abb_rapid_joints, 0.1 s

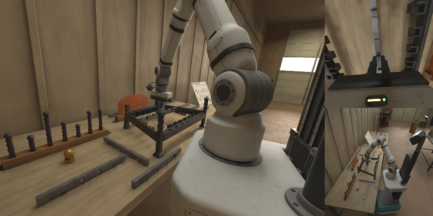R joints 41 29 120 0 30 -117, 398 -299 88, 0 0 -100, 97 -25 0, 12. Torso joints 511. Base. Camera 98 434 329, 35 -90 -26, -92 -38 7
MoveAbsJ [41.5,29.5,119.9,0.0,30.4,-116.9], vmax, fine, tool0;
g_MoveTo 11.7;
Set_torso [511.0];
Set_base [0.0,0.0,0.0];

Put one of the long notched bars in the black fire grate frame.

g_MoveTo 33.7;
